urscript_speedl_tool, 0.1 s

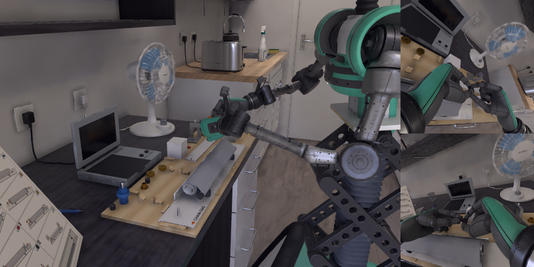R 65 358 1166, -48 54 -69, -87 -22 44, 2, tips 15 35 124, 16 60 125, 7 44 68, -10 40 60, -21 40 54. L 53 352 1141, 24 20 95, 94 -30 -17, 0, tips 15 -36 124, 16 -56 126, 7 -45 63, -10 -42 56, -22 -42 51. Base. Camera 511, 0 33 94, 100 0 0

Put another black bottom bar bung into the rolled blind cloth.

speedl(in_tool([0.000, 0.000, 0.000, 0.00, 0.00, 0.00]), a=5) # right
rq_move(254) # right
set_thumb([0.000, 0.000, 0.000]) # right
set_index([0.000, 0.000, 0.000]) # right
set_middle([0.001, 0.001, -0.017]) # right
set_ring([0.001, 0.009, -0.014]) # right
set_little([-0.003, 0.008, -0.011]) # right
speedl(in_tool([0.000, 0.000, 0.000, 0.00, 0.00, 0.00]), a=5) # left
rq_move(255) # left
set_thumb([-0.010, 0.051, 0.020]) # left
set_index([-0.010, -0.050, 0.020]) # left
set_middle([0.000, 0.000, 0.000]) # left
set_ring([0.000, 0.000, 0.000]) # left
set_little([0.000, 0.000, 0.000]) # left
set_base([0.000, 0.000, 0.00])
